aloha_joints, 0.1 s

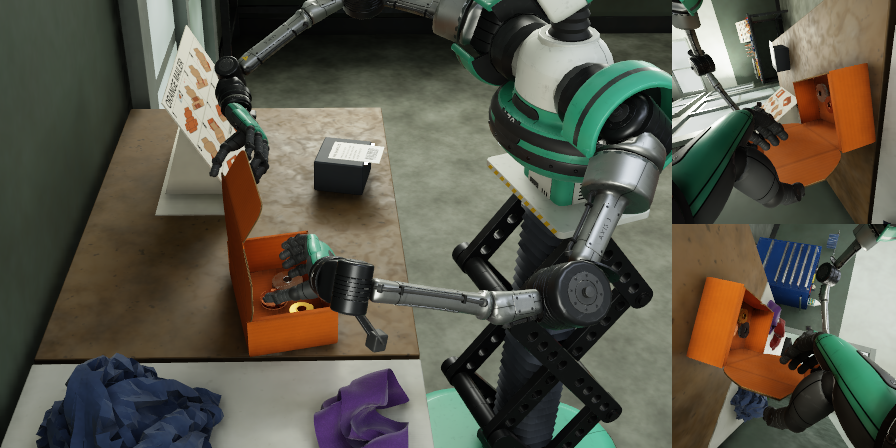R joints 109 48 -131 74 4 59 6, 579 -176 193, 63 57 -53, -66 75 0, 60, tips 15 9 124, 21 85 126, 4 84 125, -12 85 122, -28 86 109. L joints 47 36 -25 74 106 -83 -138, 580 165 192, 63 -57 -53, 67 74 0, 60, tips 15 -9 124, 21 -84 125, 4 -84 125, -13 -85 122, -27 -87 109. Torso joints 329. Base. Camera 853 1193 1011, -27 -78 -56, -95 33 1
[0.823, 0.623, -0.429, 1.285, 1.846, -1.454, -2.402, 0.63, 0.015, -0.009, 0.124, 0.021, -0.084, 0.125, 0.004, -0.084, 0.125, -0.013, -0.085, 0.122, -0.027, -0.087, 0.109, 1.903, 0.839, -2.294, 1.288, 0.078, 1.036, 0.112, 0.63, 0.015, 0.009, 0.124, 0.021, 0.085, 0.126, 0.004, 0.084, 0.125, -0.012, 0.085, 0.122, -0.028, 0.086, 0.109, 0.329, 0.000, 0.000, 0.000]

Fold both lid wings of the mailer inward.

[0.865, 0.593, -0.446, 1.212, 1.843, -1.488, -2.441, 0.63, 0.015, -0.009, 0.124, 0.021, -0.084, 0.125, 0.004, -0.084, 0.125, -0.013, -0.085, 0.122, -0.027, -0.087, 0.109, 1.895, 0.832, -2.292, 1.284, 0.083, 1.024, 0.111, 0.63, 0.015, 0.010, 0.124, 0.021, 0.085, 0.126, 0.004, 0.085, 0.125, -0.012, 0.085, 0.122, -0.028, 0.087, 0.109, 0.329, 0.000, 0.000, 0.000]
